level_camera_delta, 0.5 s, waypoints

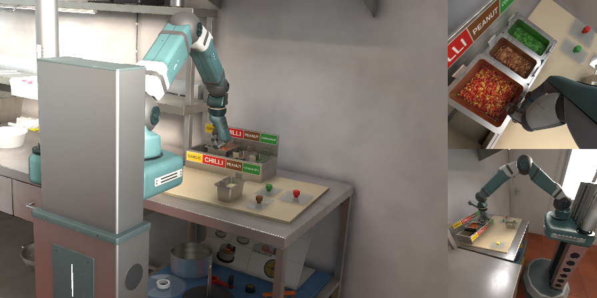R -18 484 1893, -45 78 43, 65 62 -44, 0, tips 38 51 118, 21 43 118, 5 40 64. Base. Camera 1395, 1 25 97, 100 -5 0

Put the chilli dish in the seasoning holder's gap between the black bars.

R500518500500499500500t481511496i500497498m500500500 B500500500
